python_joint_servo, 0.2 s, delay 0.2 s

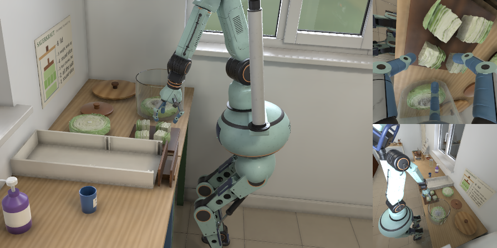R joints -31 6 142 -43 19 82, 285 143 85, 22 -4 -98, 96 -18 22, 76, tips 0 -47 146, 39 23 146, -40 23 146. Torso joints 244. Base. Camera 80 1771 924, 6 -88 -47, -99 -10 5
arm.servo_j([-0.546, 0.104, 2.475, -0.752, 0.338, 1.424])
arm.gripper.move(0.076)
arm.move_thumb(0.000, -0.047, 0.146)
arm.move_index(0.039, 0.023, 0.146)
arm.move_middle(-0.040, 0.023, 0.146)
torso.move(0.244)
base.move(0.000, 0.000, 0.000)

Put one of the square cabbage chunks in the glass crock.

arm.servo_j([-0.540, 0.131, 2.475, -0.808, 0.317, 1.478])
arm.move_thumb(0.000, -0.046, 0.146)
arm.move_index(0.040, 0.023, 0.146)
